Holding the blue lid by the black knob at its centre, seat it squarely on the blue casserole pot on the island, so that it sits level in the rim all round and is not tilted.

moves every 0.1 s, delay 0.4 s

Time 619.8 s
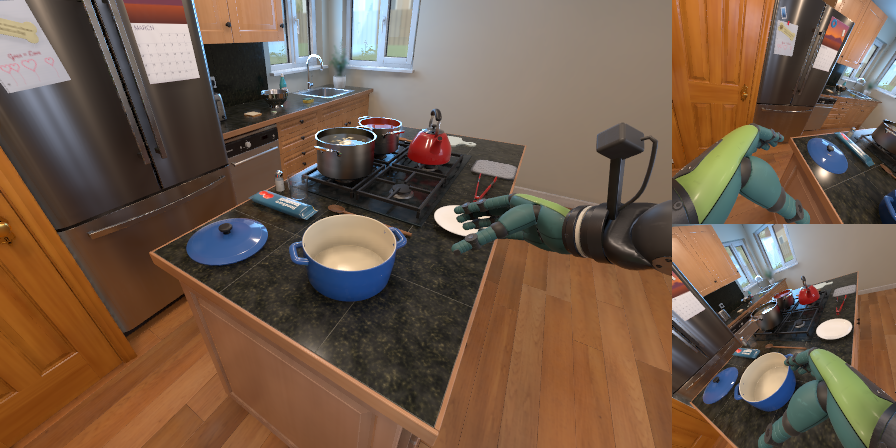C534 R549562347419552529537507592096t515488623i521606624m504606625r487607622l472604602e642567261 L390564320548560565579504438096t515512623i521394624m504394625r487393622l472396602e369600219

hold
Lm500502500
Li498500500m500519499r500511501l500502501
Li496500500m500544485r500542494l502524507
Li495500500m501555462r502563467l506554496
Lm502541456r503551448l507561468
Li498500500m502518469l505539455
Lm501504487l501511465
Lm500501494l500500486
Li500501500m500500495r500499495l500499493
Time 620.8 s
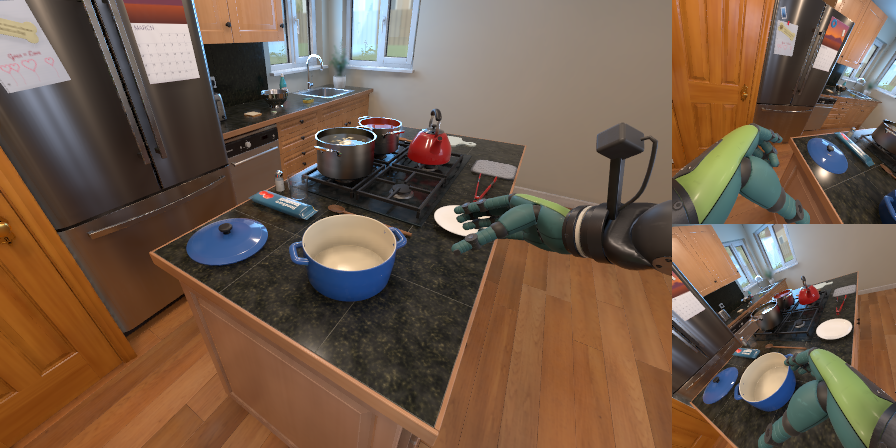C534 R549562347419552529537507592096t515488623i521606624m504606625r487607622l472604602e642567261 L390564320548560565579504438076t515512623i517395624m505447599r488450603l476437606e369600219

L501502507t500494501i500506501
L503506517500499500500t500489501i500511501
L506510530t500488501i500515501
L508513541501498500500t500488500i500507500
L509515547501498499500t500494500i500506500
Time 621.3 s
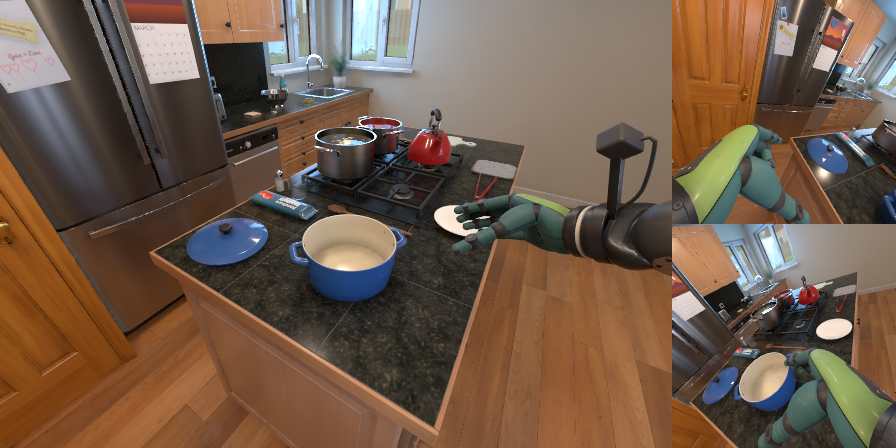C534 R549562347419552529537507592096t515488623i521606624m504606625r487607622l472604602e642567261 L391564321548560565579504438069t515511623i516397624m506456574r490460567l478461560e369600219

L508517549501498499500t500498500i500501500e490474526
L507517549501497499500t500491500i500511500m500500499r500500499e499493537
L508517548t500498500i500501500m500500501r500500499e510515547
L509517549500498500500m500500501r499500500e518525551
L510517550500497500500r500500501e522525550
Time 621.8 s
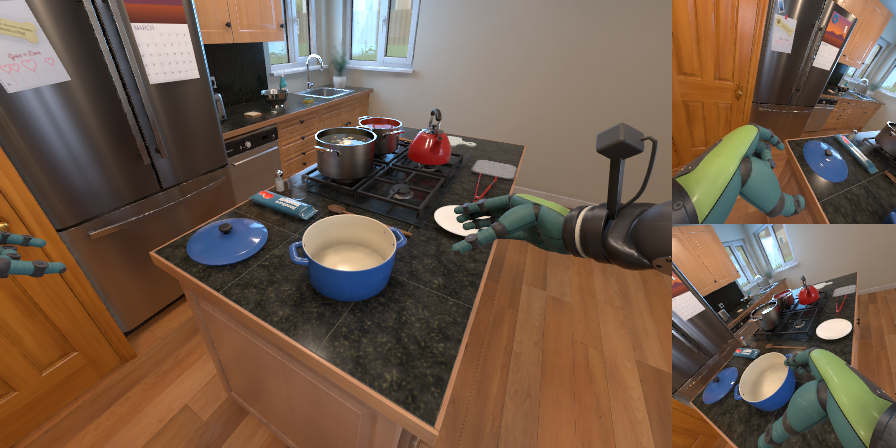C534 R549562347420552529537507592096t515488623i521606624m504606625r487607622l472604602e642567261 L394571340546559566580503440047t515496624i516411625m506456574r490460566l478461559e364590224

L511517550501497500500e524521547
L511519550
L510520549501498499500
L509520548501497499500
L510521548501497500500
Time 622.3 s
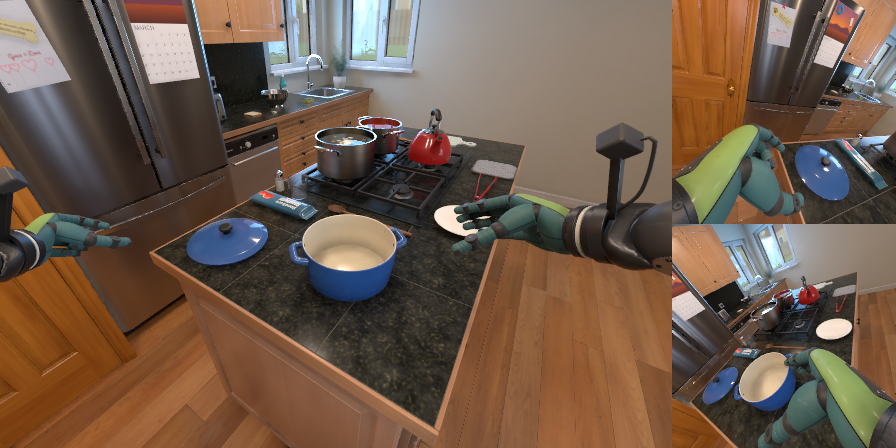C534 R549562347420552529538507592096t515488623i521606624m504606625r487607622l472604602e642567261 L399581370543559568583503444044t515494624i516412625m506456575r490460566l478461559e372598253

L510522549500497500500
L510523547500497499500e529501533
L510524547501497499500e529499532
L510526546501497500500
L511529545
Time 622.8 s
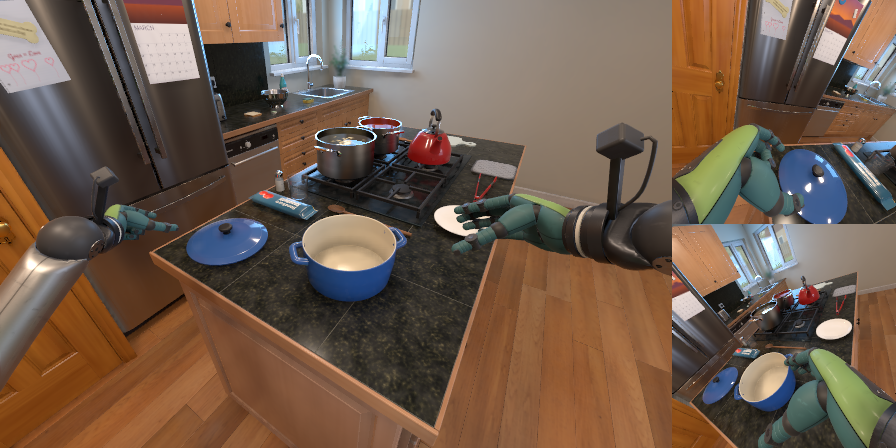C534 R549562347420552529538507592096t515488623i521606624m504606625r487607622l472604602e642567261 L403591394541558570585503447045t515494624i516412625m506456575r490460567l478461559e384603270

L511530541501498499500
L511531537501497499500
L509529529
L507523519500498500500
L504516510
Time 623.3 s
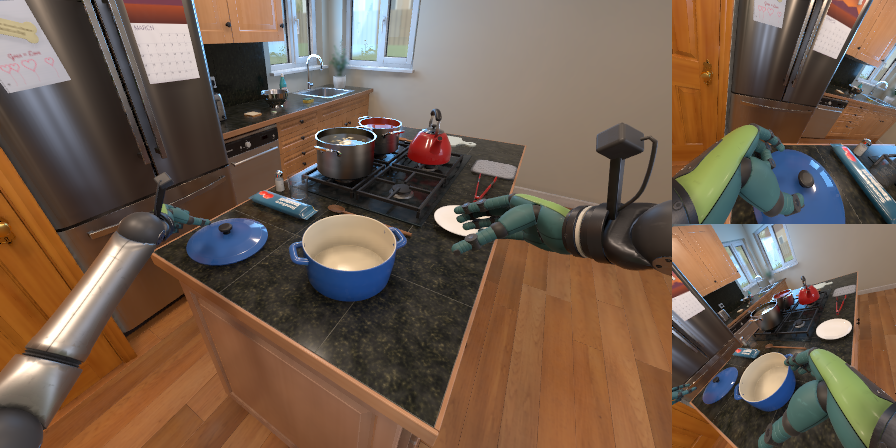C534 R549562347420552529538507592096t515488623i521606624m504606625r487607622l472604602e642567261 L409607420539557572587503451045t515494624i516412625m506456575r490460567l478461559e404602290

L502507504
hold
L500500500
hold
hold
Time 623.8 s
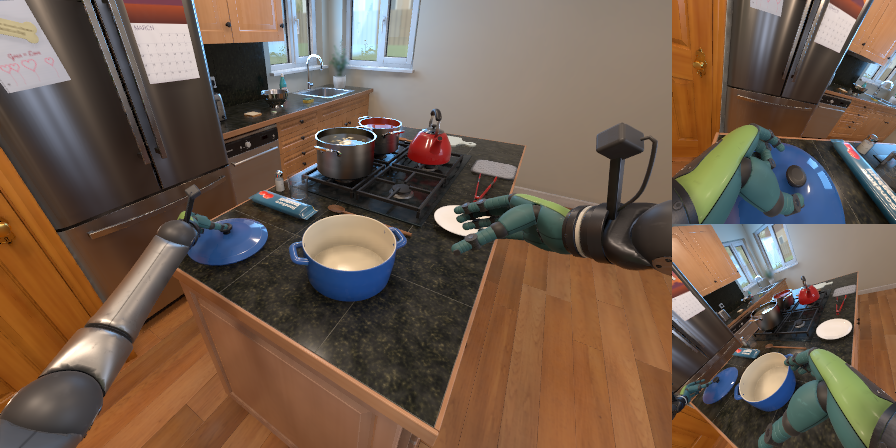C534 R549562347419552529537507592096t515488623i521606624m504606625r487607622l472604602e642567261 L412617430537557573588503453045t515494624i516412625m506456575r490460567l478461559e414599297

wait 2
L502508504t500495500i500506500
L504517508
L507522511500499499500t500495500i500506500
L507522512t500496500
L508519512t500496500i500504500m500500499r500500499
L508514511t501486499i501515499m500500497r500500497l501499498
L507510510t499500500i500501500m500500499r500500499l501500500
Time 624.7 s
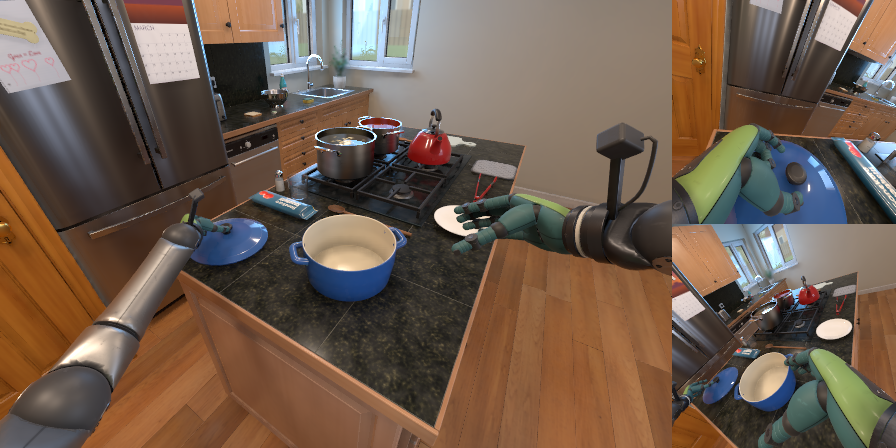C534 R549562347419552529537507592096t515488623i521606624m504606625r487607622l472604602e642567261 L413620431537557573588503453039t515491624i516417625m506456575r490460567l478461559e417598299

L506506507t499502500i499498500m500500501r500500501
L505503502t499506500i499494500
Lt500502500i499496500l500500501e506494503
Le503497501
Ll499500501e503496502
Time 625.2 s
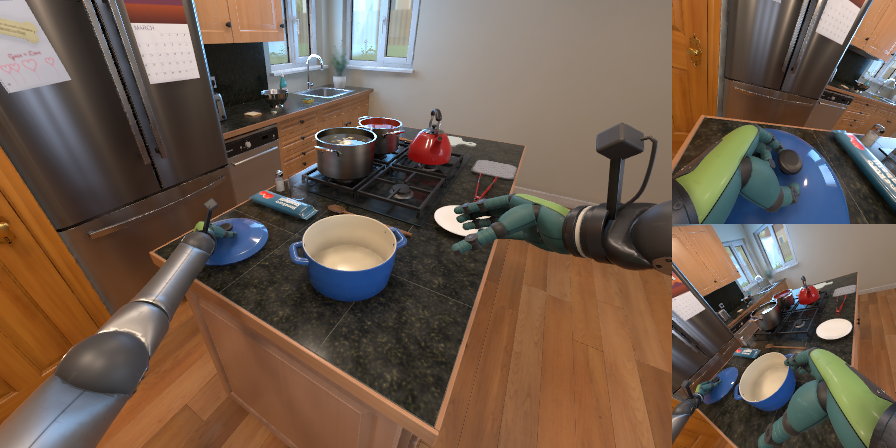C534 R549562347420552529537507592096t515488623i521606624m504606625r487607622l472604602e643567261 L417629438537556574589503454025t516481624i516425625m506456573r490460565l479461558e430588307

Le503497501
hold
Lt500497500i500502500
Lt500495500i500505500
Lt500495500
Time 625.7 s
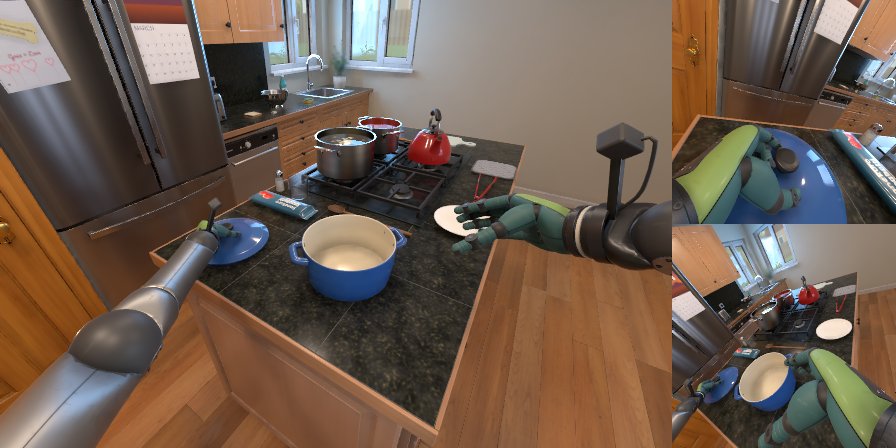C534 R549562347419552529537507592096t515488623i521606624m504606625r487607622l472604602e642566261 L418629438537557574589503454033t515486624i515420625m506456574r490460566l479461560e433584310

Lt500496500i500501500
Lt500496500i500499500
hold
Lt500496500
Lt499496500
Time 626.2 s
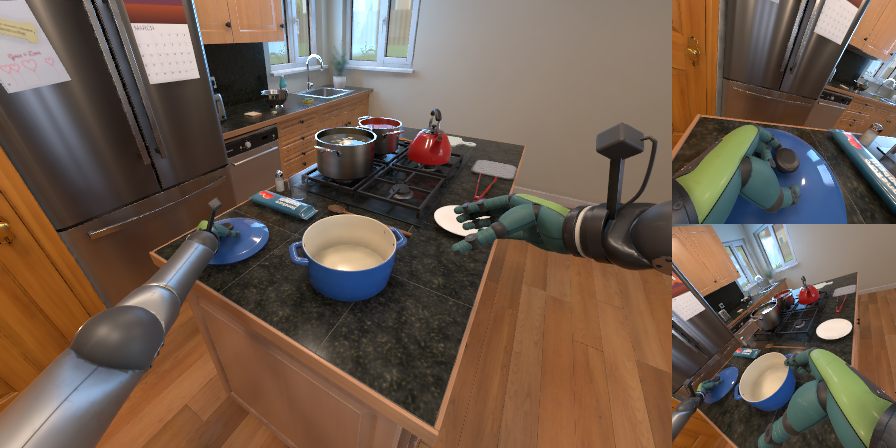C534 R549562347419552529537507592096t515488623i521606624m504606625r487607622l472604602e642567261 L418629438537556574589503454028t515482624i516421625m506456574r490460566l478461560e434582310

Lt499496500
L499502499t499496500
Lt499496500
L499503499t499495500
hold
Lt499495499
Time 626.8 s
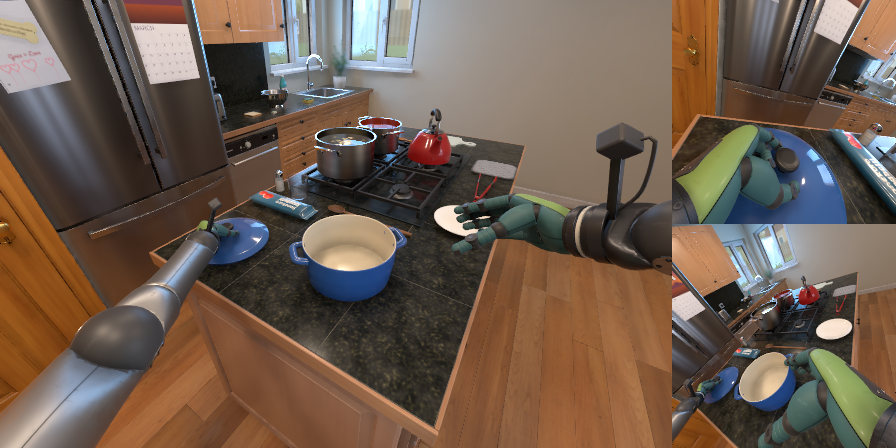C534 R549562347419552529537507592096t515488623i521606624m504606625r487607622l472604602e642567261 L418629438537556574589503454025t516478625i516420625m506456574r490460566l478461560e434582310

Lt498494499
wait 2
Lt498496500
Lt498496500
Lt498495500
Lt498495499
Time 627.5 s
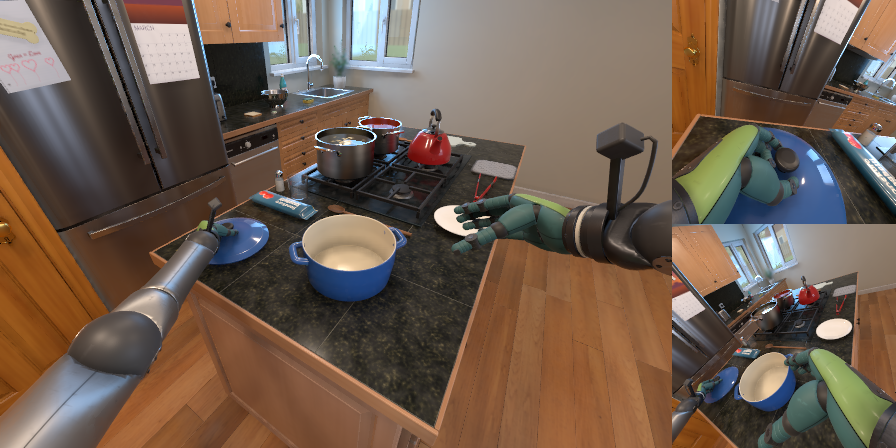C534 R549562347419552529537507592096t515488623i521606624m504606625r487607622l472604602e642567261 L418629438537556574589503454020t517473625i515419625m506456574r490460566l478461560e433584309

Lt498493499
L498502499i499500500
hold
Lt497496500
L499503500t498498499i500504500l501500499
Lt499490496i501513499m500500498r500500498l501499498
Lt500482493i502521497m500500497r500500497l501500497
L499503499t500479492i502523496m500500497
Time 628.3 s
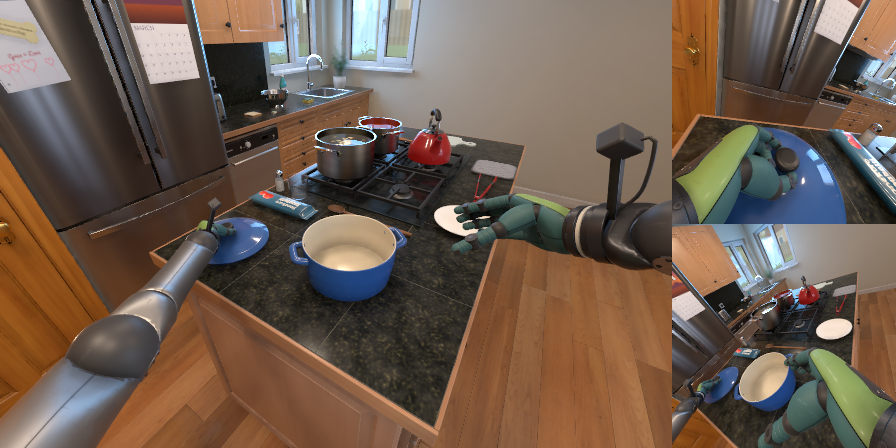C534 R549562347419552529537507592096t515488623i521606624m504606625r487607622l472604602e642567261 L418629438537556574589503454014t517466625i515419625m506456574r490460566l478461560e432585309

Lt500478492m500500497r500500497l500500497
Li502522496m500500497r500500497
L499503499t501479492m500500497l501500498
Lm500500497r500500497l500499498
hold
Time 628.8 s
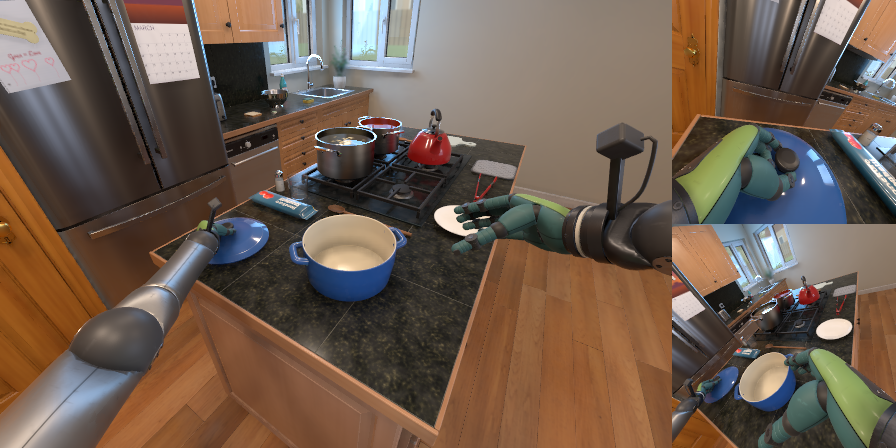C534 R549562347419552529537507592096t515488623i521606624m504606625r487607622l472604602e642567261 L418629438537556574589503454010t517464624i515422625m506456571r490460564l479461557e433583310

Lm500500497r500500497l500500498
L499504499m500500497r500499497l500499498
hold
Lm500499498l500499498
L499503499m500499498r499499499l500499499
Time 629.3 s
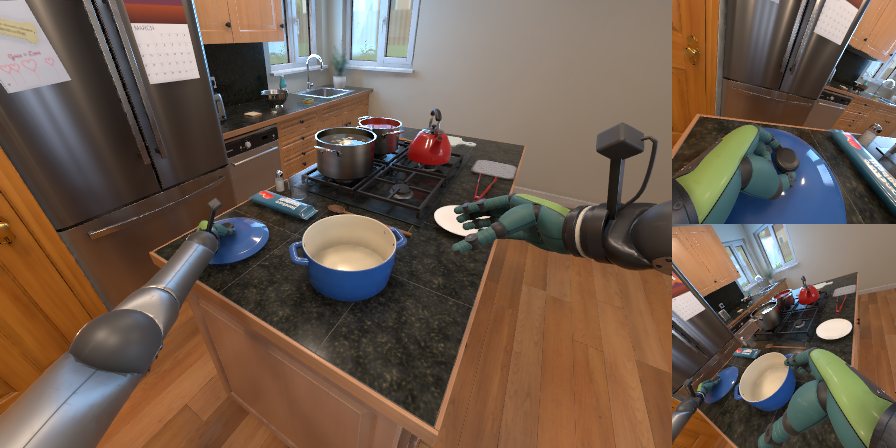C534 R549562347419552529537507592096t515488623i521606624m504606625r487607622l472604602e642566261 L418629438537556574589503454010t517464624i515422625m506456567r491460560l479460554e433584310

hold
hold
Lr500498499
L499504499
hold
hold
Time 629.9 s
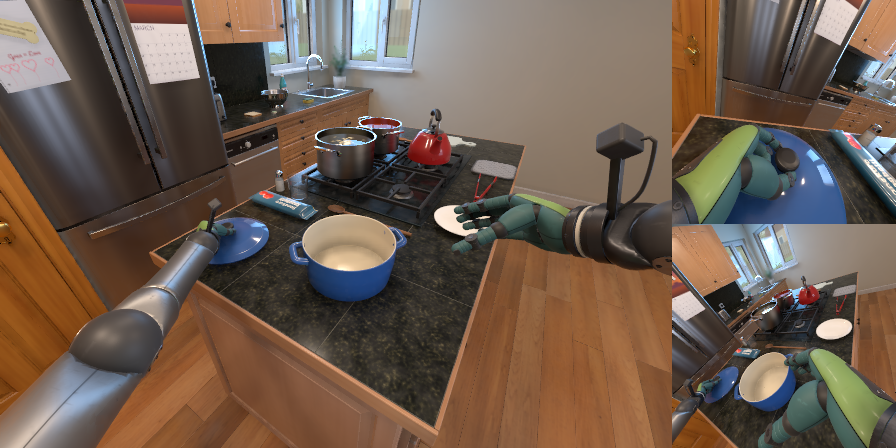C534 R549562347419552529537507592096t515488623i521606624m504606625r487607622l472604602e642567261 L418629438537556574589503454010t517464624i515422625m506455563r490458557l478458551e433584310

hold
L499503499
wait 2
L499493500
L499483499
L501467499500502500500t502481493i502519496
L505452499501504500500t504479492i503521496
L510444496502505500500t508479492
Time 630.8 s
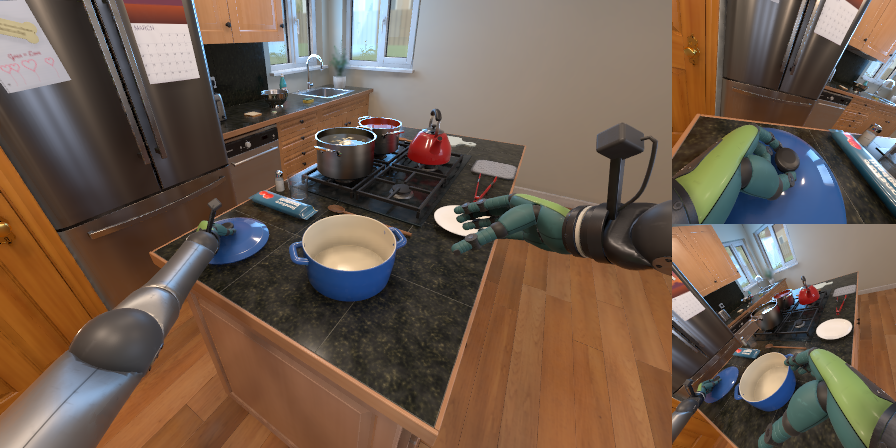C534 R549562347419552529537507592096t515488623i521606624m504606625r487607622l472604602e642567261 L418629438537556574589503454010t517464624i515422625m506455563r490457556l478458551e433583310

L513445493501505500500
L521448491501506500500e487499497
L529452489501507501500e491499498
L536462486501507500500e496504497
L540470484501507500500e500507497
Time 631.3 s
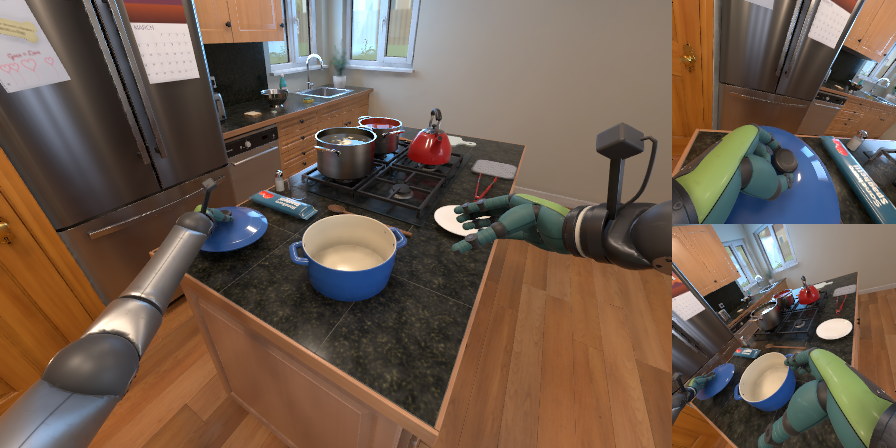C534 R549562347419552529537507592096t515488623i521606624m504606625r487607622l472604602e642566261 L420614437540557572587502450010t513464624i513423625m506455563r490457556l478458551e424591304

L544480482501507500500e503510497
L547485481501507500500e506511496
L547492480501506500500e508512496
L549494481501506500500e510512497
L549498481501507500500e511511497
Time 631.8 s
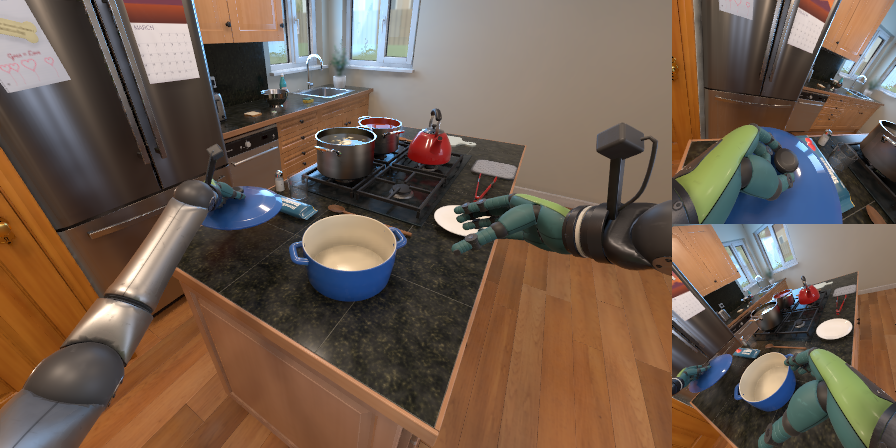C534 R549562347419552529537507592096t515488623i521606624m504606625r487607622l472604602e643567261 L439592430549557567580502440010t514464624i513423625m506455563r490457556l478458551e421594302

L548498480501507500500e512511497
L546500480500506501500e513510498
L547501481500507500500e514509498
L542503483500506500500e513509498
L537504485501505500500e512508497
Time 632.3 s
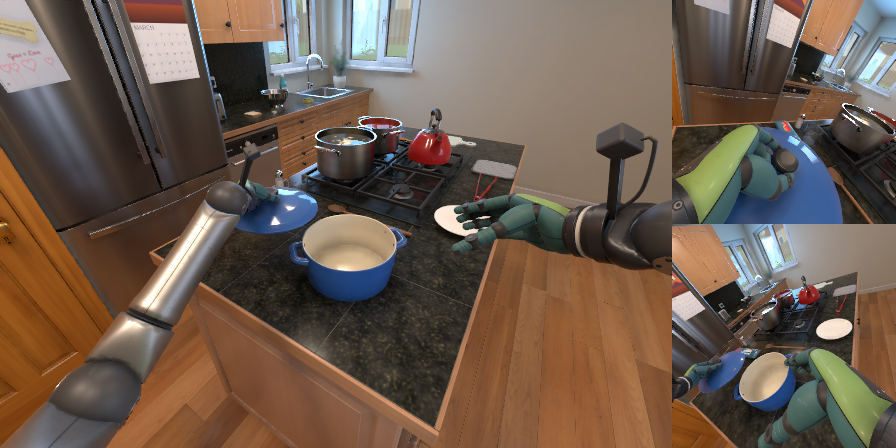C534 R549562347419552529537507592096t515488623i521606624m504606625r487607622l472604602e642567261 L463591421556556561573502432010t514464624i513423625m506455563r490457556l478458551e425600301

L527505488501504500500t507479492
L518504492500503500500
L509501495
hold
hold
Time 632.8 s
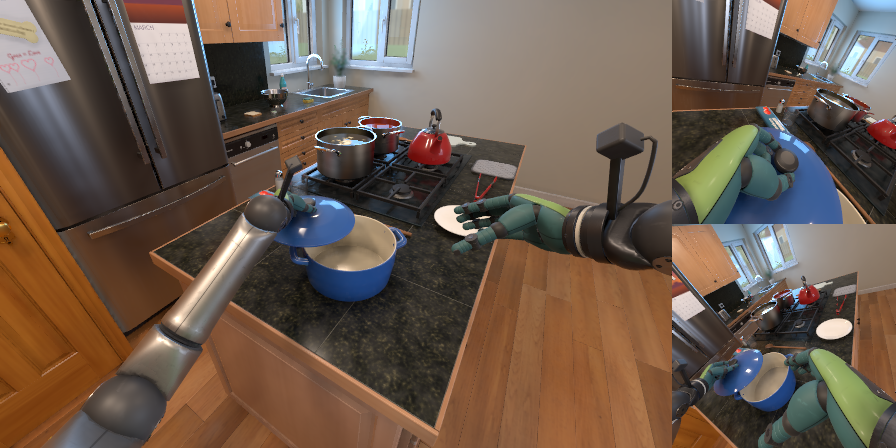C534 R549562347419552529537507592096t515488623i521606624m504606625r487607622l472604602e642567261 L486593411562556555566502425010t515464624i513423625m506455563r490457556l478458551e433605300

hold
L499497499501500501500
hold
hold
L506498497
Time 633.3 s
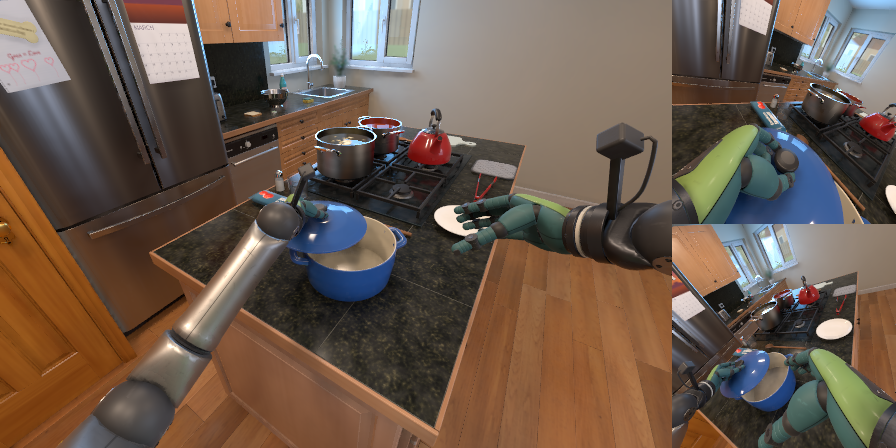C534 R549562347419552529537507592096t515488623i521606624m504606625r487607622l472604602e642567261 L492595409563556553564502423010t515464624i513423625m506455563r490457556l478458551e435606299

L514498494
L523499491
L527500490501500499500
L529501490e514503499
L526501490e507498502
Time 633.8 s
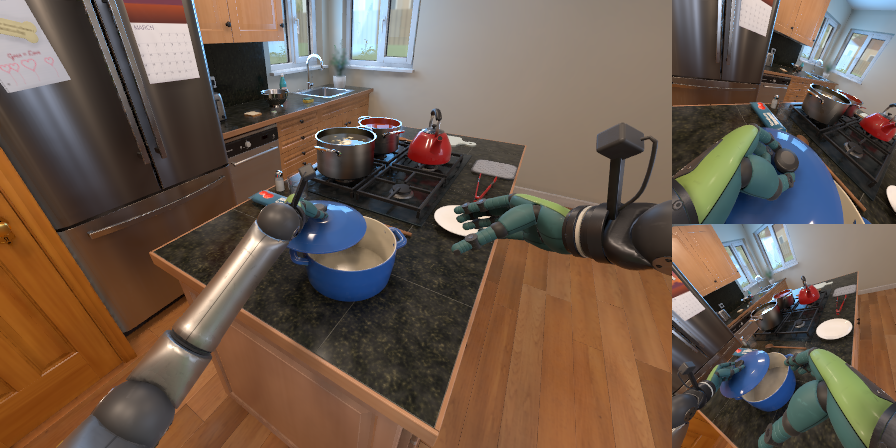C534 R549562347419552529537507592096t515488623i521606624m504606625r487607622l472604602e643567261 L493595408563556554564502423010t515464624i513423625m506455563r490457556l478458551e437607299

L519502492t508479492i503520496e501495503
L514503494e501498502
L508503496e502501500
L504504497e501503498
L501504499e499503498
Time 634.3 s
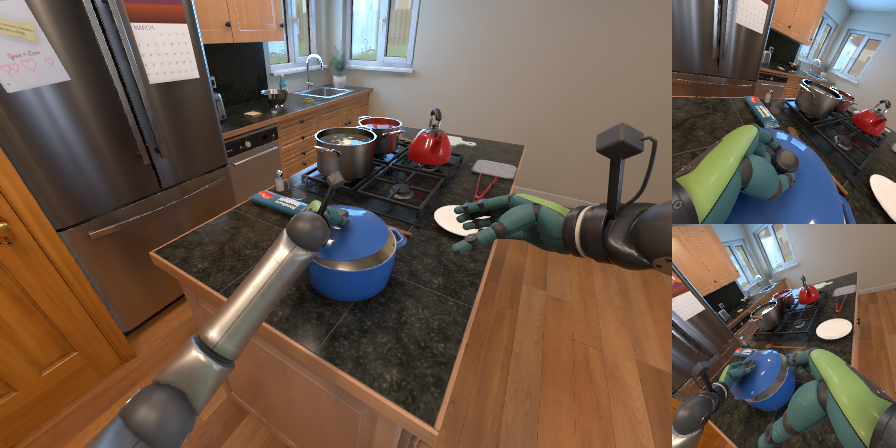C534 R549562347419552529537507592096t515488623i521606624m504606625r487607622l472604602e642567261 L506597404563555554564502423010t515465624i513423625m506455563r490457556l478458551e442608299

L500505499e499503498
L500505499e499503498
L499504499e499503498
L499503499e499502498
L499503499e499502499
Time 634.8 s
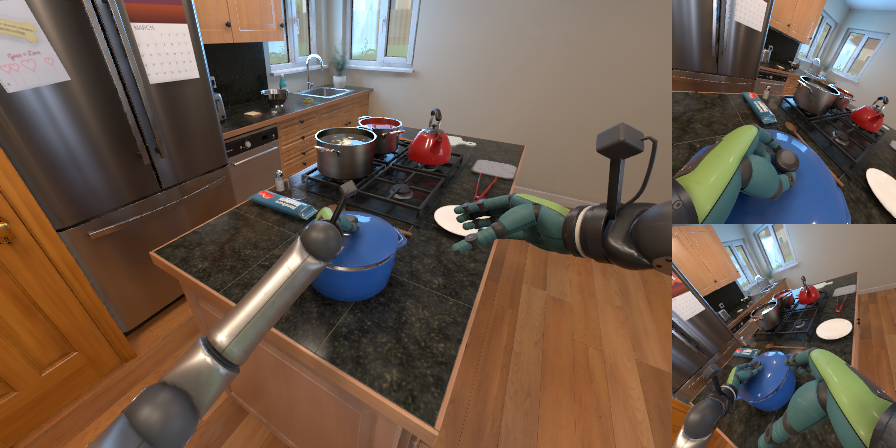C534 R549562347419552529537507592096t515488623i521606624m504606625r487607622l472604602e642567261 L511601403563555554564502423010t517465624i514424625m506455563r490457556l478458551e443608298

Le499501499
hold
hold
hold
hold
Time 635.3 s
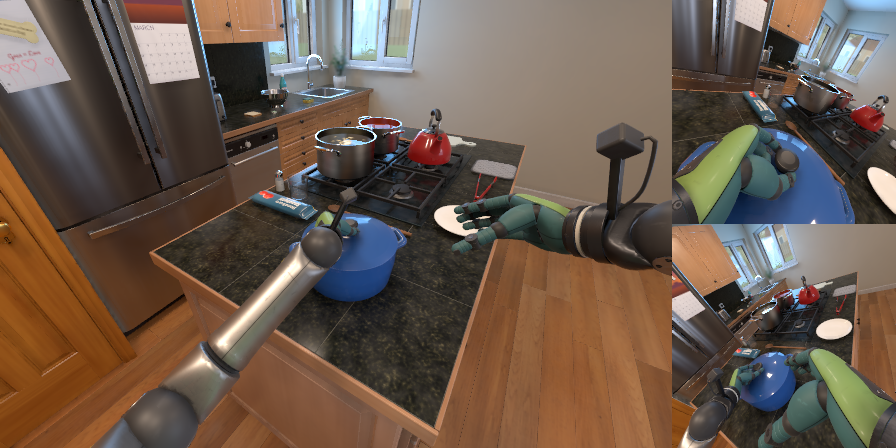C534 R549562347419552529537507592096t515488623i521606624m504606625r487607622l472604602e642566261 L511603403563555555564503423010t517465624i514424625m506455563r490457556l478458551e443610298

L500503501499500499500t503489497i501510499
L500502501t499500500i499500500
Lt500501500i500499500
Lt500501500i500498500
L500502500t500502500i500498500
Lt500502500i500497500
Lt499514499i500491500m500501504r500502504l500502503
L499501499t498527499i500483500m500501506r500501503l500502504
L495498495t497535498i500477499m500500507r500502507l500502508
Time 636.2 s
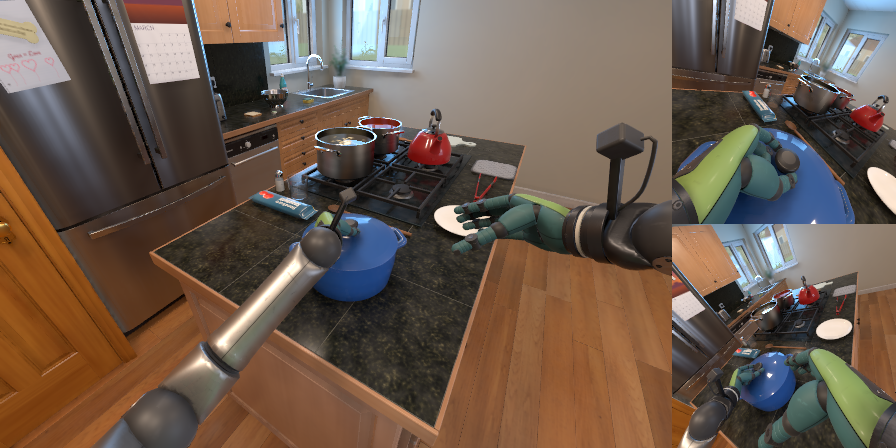C534 R549562347419552529537507592096t515488623i521606624m504606625r487607622l472604602e642567261 L511603403564555554564502423014t517467625i515422625m506455563r490457556l478458551e443609298

L489493490t499524499i501482498m500500506r500500504l500501507
L483486482t499510500i500493500m500500505r500500504l500500504
L479482475i500502501r500500502l501500501e476505493
L478477468i500505502m500500502r500500502e472503493
L479473462t500499500i500506501e464495496
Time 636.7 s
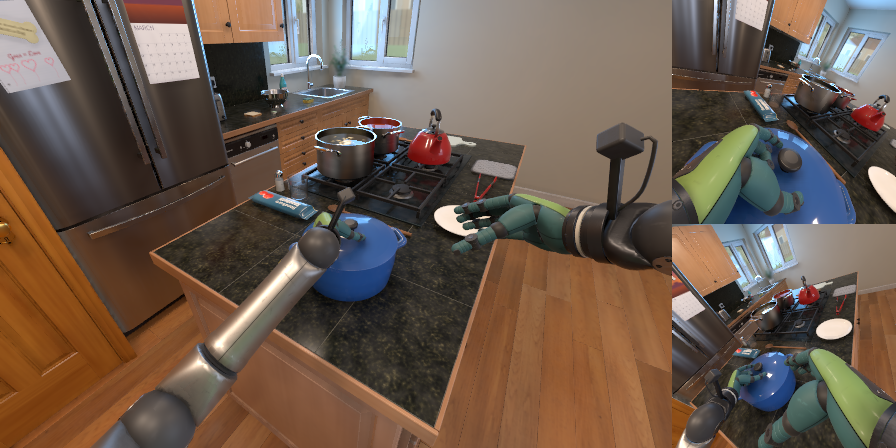C534 R549562347419552529537507592096t515488623i521606624m504606625r487607622l472604602e642567261 L509602401564555554564502423054t515497624i515400625m506456569r490459561l478461557e442610297

L480471459i500505500m500500501r500501501e466493497
L481472459i500504500r500501501e474496496
L486477465e485499495
L490483475i500501500e495503496
L495491487e501504497
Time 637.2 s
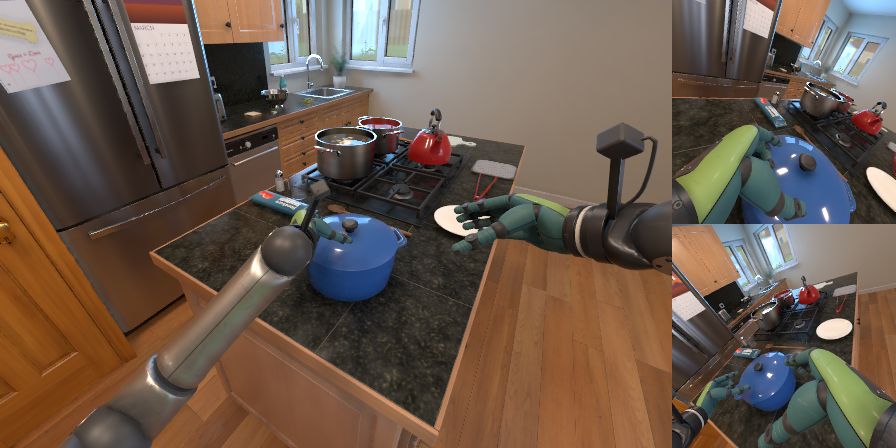C534 R549562347419552529537507593096t515488623i521606624m504606625r487607622l472604602e643566261 L497589383564555554564502423056t515502624i515404626m506456574r490459565l479461559e425611294

hold
hold
L500500500
hold
hold
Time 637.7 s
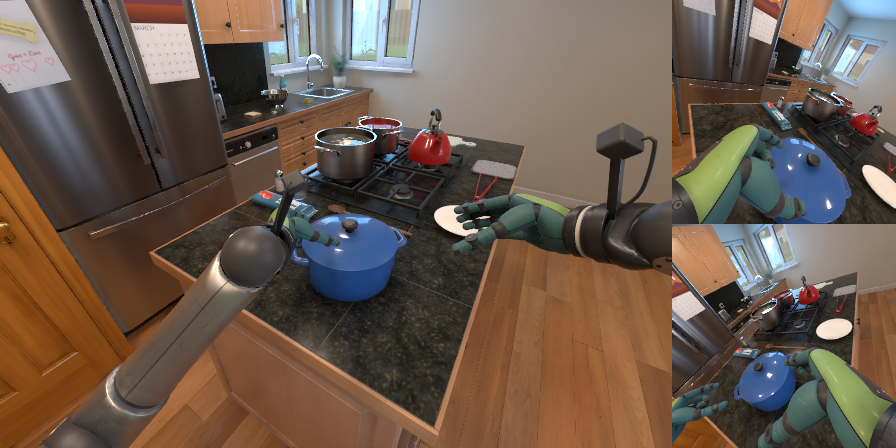C534 R549562347419552529537507592096t515488623i521606624m504606625r487607622l472604602e642567261 L492581371564555554564502423055t515501624i515405626m506456574r490460566l479461559e422612292

hold
hold
hold
hold
hold
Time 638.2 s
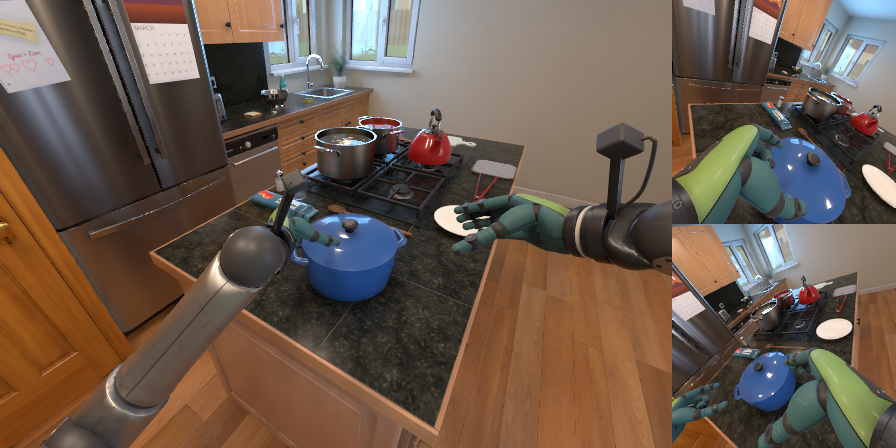C534 R549562347419552529537507592096t515488623i521606624m504606625r487607622l472604602e642567261 L492581371564555554564502423055t515501624i515405626m506456574r490460566l479461559e422612292

hold
hold
hold
hold
hold
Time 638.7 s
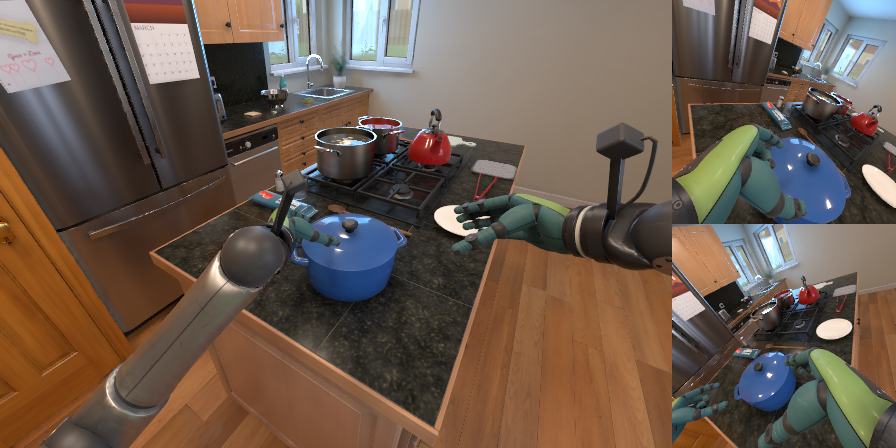C534 R549562347419552529537507592096t515488623i521606624m504606625r487607622l472604602e642567261 L492581371564555554564502423055t515501624i515405626m506456574r490460566l479461559e422612292

done
